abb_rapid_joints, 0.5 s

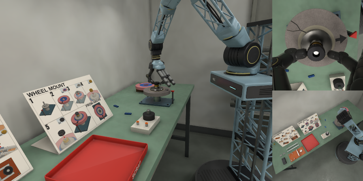R joints -21 40 -64 126 52 48 145, 502 -254 144, 0 0 -100, -75 67 1, 48, tips 0 -37 159, 30 122 160, 0 34 161, -30 122 160. Torso joints 555. Camera 636 943 439, 2 -96 -27, -100 0 -6
MoveAbsJ [-21.1,40.3,-63.7,125.7,51.7,47.6,145.0], vmax, fine, tool0;
g_MoveTo 48.3;
Set_thumb [0.0,-37.3,158.9];
Set_index [30.3,121.8,159.6];
Set_middle [0.0,34.3,160.7];
Set_ring [-30.3,121.8,159.6];
Set_torso [555.4];

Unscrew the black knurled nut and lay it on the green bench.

MoveAbsJ [-20.4,39.5,-62.6,125.6,50.7,46.8,140.8], vmax, fine, tool0;
g_MoveTo 24.2;
Set_thumb [0.0,-28.7,156.0];
Set_index [30.3,121.7,159.6];
Set_middle [0.0,18.8,155.0];
Set_ring [-30.3,121.7,159.6];
